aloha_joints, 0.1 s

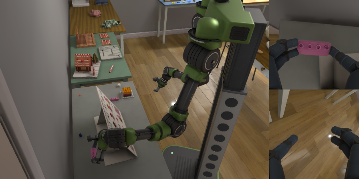R joints 45 -12 88 24 -67 18, 391 -474 689, 50 -50 -71, 0 -82 58, 71, tips 0 -44 145, 12 44 146, -12 44 146. L joints 50 12 102 54 -101 75, 499 529 938, 46 14 -88, 46 -88 10, 57, tips 0 36 138, 12 -38 139, -12 -38 139. Torso joints 639. Base. Camera 115 1151 1843, 23 -78 -59, -96 -28 0
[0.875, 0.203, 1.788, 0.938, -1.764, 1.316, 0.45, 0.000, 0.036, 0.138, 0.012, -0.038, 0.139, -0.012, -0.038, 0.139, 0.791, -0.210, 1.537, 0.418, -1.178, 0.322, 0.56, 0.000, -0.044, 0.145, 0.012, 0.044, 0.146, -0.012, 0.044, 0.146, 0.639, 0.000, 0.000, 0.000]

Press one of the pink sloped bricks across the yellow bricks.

[0.808, 0.178, 1.950, 0.978, -1.744, 1.401, 0.33, 0.000, 0.008, 0.128, 0.012, -0.015, 0.133, -0.012, -0.014, 0.132, 0.792, -0.210, 1.537, 0.418, -1.178, 0.322, 0.56, 0.000, -0.044, 0.145, 0.012, 0.044, 0.147, -0.012, 0.044, 0.146, 0.639, 0.000, 0.000, 0.000]
